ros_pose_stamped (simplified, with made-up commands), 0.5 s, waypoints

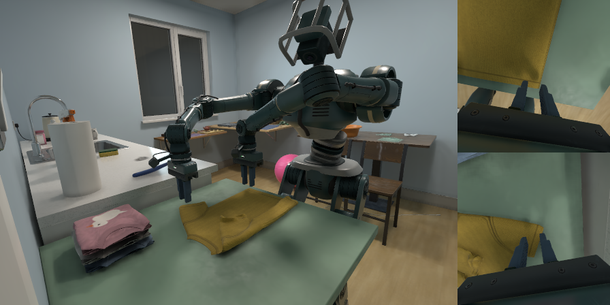R 565 -180 882, 0 0 -100, -3 -100 0, 25. L 321 -118 877, 0 0 -100, 1 -100 0, 25. Base. Camera 918 419 1182, -66 -71 -23, -72 69 -5
right_pose: {position: {x: 0.5646, y: -0.1800, z: 0.8821}, orientation: {x: -1.000, y: 0.016, z: 0.002, w: 0.002}}
right_gripper: {position: 0.0248}
left_pose: {position: {x: 0.3214, y: -0.1182, z: 0.8767}, orientation: {x: -1.000, y: -0.003, z: 0.002, w: 0.002}}
left_gripper: {position: 0.0249}
base: {forward: 0.0000, left: 0.0000, turn_left: 0.000}

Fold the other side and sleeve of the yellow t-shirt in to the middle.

right_pose: {position: {x: 0.5718, y: -0.1787, z: 0.8560}, orientation: {x: -1.000, y: -0.006, z: 0.002, w: 0.002}}
left_pose: {position: {x: 0.3198, y: -0.1147, z: 0.8545}, orientation: {x: -1.000, y: -0.007, z: 0.002, w: 0.001}}
